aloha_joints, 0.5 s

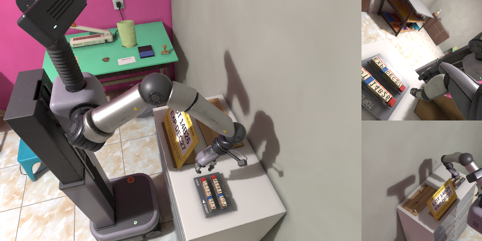R joints 129 3 -15 82 -1 -84 162, 433 -280 114, 0 0 -100, -100 -4 0, 15, tips 13 20 105, 12 58 105, 5 36 62, -8 34 55. Torso joints 812. Base. Camera 264 -672 899, 14 63 -76, 97 -23 -2
[2.260, 0.058, -0.268, 1.425, -0.017, -1.468, 2.834, 0.19, 0.013, 0.020, 0.105, 0.012, 0.058, 0.105, 0.005, 0.036, 0.062, -0.008, 0.034, 0.055, 0.812, 0.000, 0.000, 0.000]

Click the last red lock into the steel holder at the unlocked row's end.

done
